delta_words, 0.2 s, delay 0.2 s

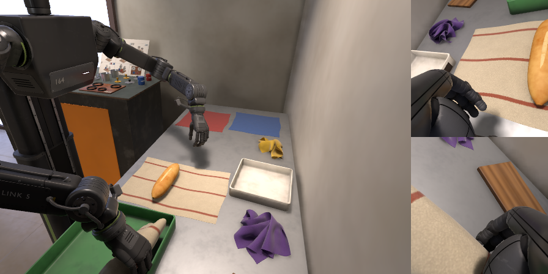R -149 508 327, -17 98 5, 95 17 -26, 55, tips 14 -10 103, 17 58 106, 3 56 106, -11 53 102, -23 50 92. L -39 471 832, -25 97 7, -48 -19 86, 32, tips 13 -17 104, 17 -61 105, 3 -62 106, -10 -63 102, -23 -64 92. Base. Camera 1383, 1 48 88, 100 -3 0

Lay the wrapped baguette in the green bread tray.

R left 9 down 23 away 3 tipaway 0 close 15t499524503i500488497m501493497r500497499l500500500 L right 0 tipaway 0 close 1t500499500i500500501m500500500r500500500l500500500 B500500500
